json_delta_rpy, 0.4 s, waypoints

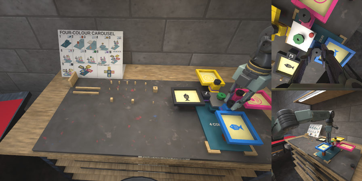R 613 -353 169, 1 0 -100, -88 -47 -1, 27. Base. Camera 238 6 553, 73 5 -68, 7 -100 0

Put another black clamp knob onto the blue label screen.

{"arm": {"position": {"x": 0.0, "y": -0.1, "z": -1.9}, "rotation": {"roll": -0.1, "pitch": 0.5, "yaw": -52.6}, "grip": 0.01}, "base": {"forward": 0.1, "left": 0.1, "turn_left": 0.0}}
